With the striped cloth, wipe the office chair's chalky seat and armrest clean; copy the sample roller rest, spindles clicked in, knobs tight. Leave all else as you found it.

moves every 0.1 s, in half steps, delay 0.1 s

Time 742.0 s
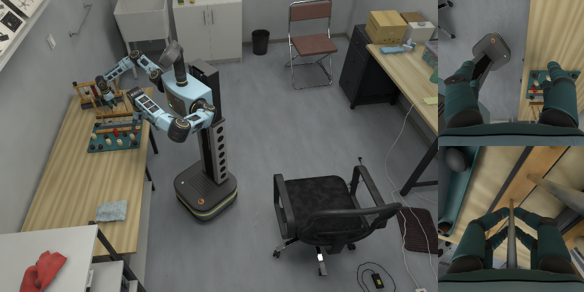C547 R285846682506600505435500576003t519491631i519511630m481507631r481495631e349763702 L382779550500600500400500492112t519566631i519434631m481434631r481566631e439740502

hold
hold
Rm500492496r500509495
Rm500493496r500508495
R502498500t500506498i500490496r500508496
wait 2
Rt500505498i500493497m500496497r500504497
Rt500501499i500498499m500501499r500500499
Rt500499500i500501500m500504500r500496500
Rt500497500i500504500m500506501r500494501
Rt500495500i500505500m500507501r500492501
Rt500492500i500509500m500508501r500489501
Ri500504500
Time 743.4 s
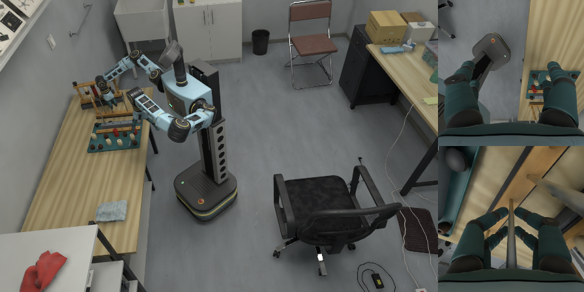C547 R285845682506600505435500576012t519486631i519515631m481514630r481488631e349763703 L382779550500600500400500492112t519566631i519434631m481434631r481566631e439740502

Rt500497500
R504496500
R504488500500500498500
R504470500
R504436500
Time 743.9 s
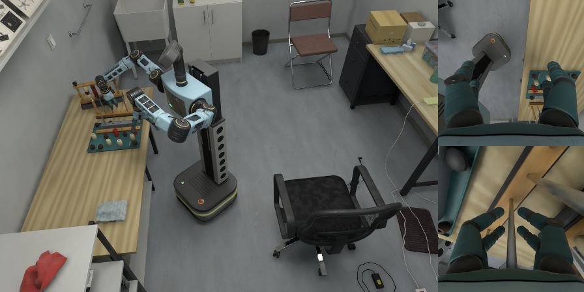C547 R285844682506600505435500576020t519482631i519518631m481518631r481481631e350763703 L382779550500600500400500492112t519566631i519434631m481434631r481566631e439740502

R502404498r500501500
R501382490
R500380480502504500500
R499404462502514500500
R497436444500528498500
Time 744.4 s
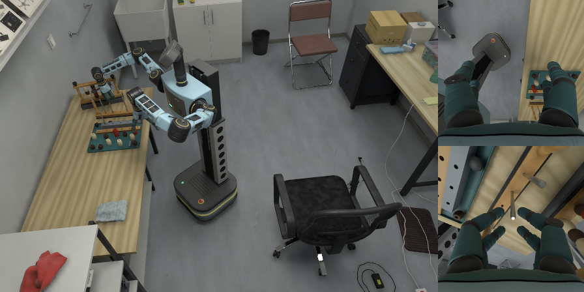C547 R284821679506600505437500578020t519482631i519518631m481518631r481482631e352760704 L382779550500600500400500492112t519566631i519434631m481434631r481566631e439740502

R494466425500538498500
R495486415500544498500
R494498407500546498500
R494504403500546500500
R494506401500546500500
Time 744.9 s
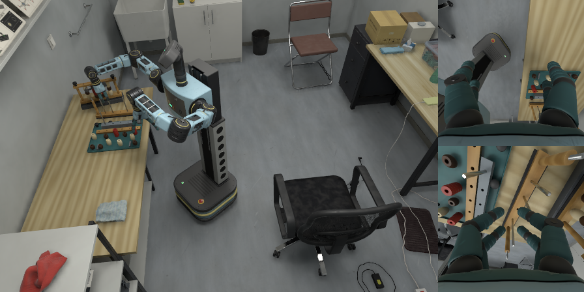C547 R282818660509600503465500594020t519482631i519518631m481518631r481482631e344765698 L382779550500600500400500492112t519566631i519434631m481434631r481566631e439740502

R496504405500544500500
R496504421500538500500
R497502440500530500500
R501500466
hold
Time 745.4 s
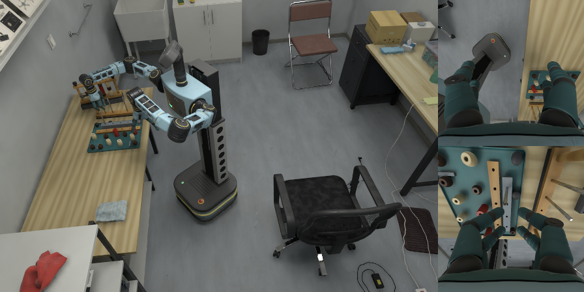C547 R281819645510600502490499599020t519482631i519518631m481518631r481482631e337769690 L382779550500600500400500492112t519566631i519434631m481434631r481566631e439740502

hold
hold
hold
R502540498500500502500
R502582498
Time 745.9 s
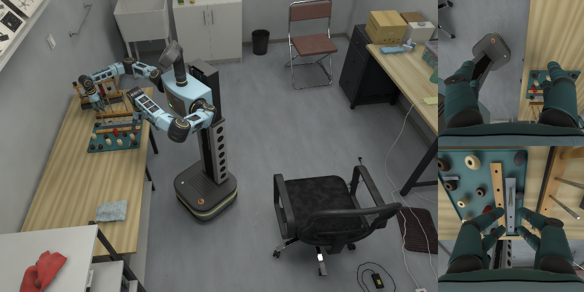C547 R281820644509600501491500600020t519482631i519518631m481518631r481482631e336769690 L382779550500600500400500492112t519566631i519434631m481434631r481566631e439740502

R504612498498500502500
R504614500
R504598500
R504574502
R504546500
